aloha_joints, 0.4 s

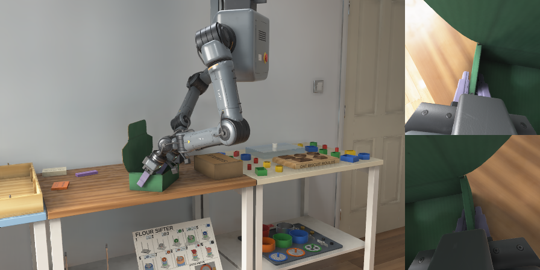R joints 60 16 -122 91 -26 -59 139, 414 -39 27, 55 5 -83, 10 -99 1, 13. L joints -20 8 -26 102 33 -47 0, 390 186 36, 56 11 -82, 10 -99 -6, 16. Torso joints 637. Base. Camera -455 1664 515, 35 -92 -16, -94 -35 -2
[-0.349, 0.137, -0.445, 1.788, 0.580, -0.820, -0.005, 0.17, 1.042, 0.278, -2.125, 1.588, -0.451, -1.028, 2.428, 0.14, 0.637, 0.000, 0.000, 0.000]

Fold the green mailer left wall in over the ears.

[-0.348, 0.134, -0.449, 1.728, 0.574, -0.766, 0.009, 0.12, 1.039, 0.254, -2.179, 1.568, -0.394, -1.051, 2.417, 0.06, 0.635, 0.000, 0.000, 0.000]
